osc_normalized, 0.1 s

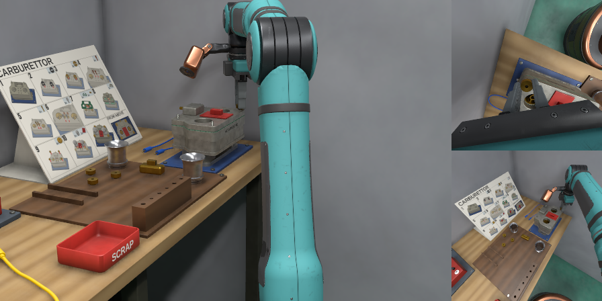R 703 -330 126, 0 0 -100, -92 39 0, 23. Camera -736 672 539, 80 -53 -30, -55 -83 0

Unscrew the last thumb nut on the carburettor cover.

[0.000, 0.000, 0.000, 0.000, 0.000, 0.291, 0.99]
